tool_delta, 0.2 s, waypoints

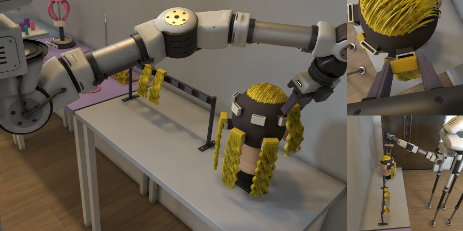R 335 407 774, -20 91 37, 88 1 47, 39. Base. Camera 739, 3 50 86, 100 -6 0

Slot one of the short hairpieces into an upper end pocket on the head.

R503501504500500500461 B500500500
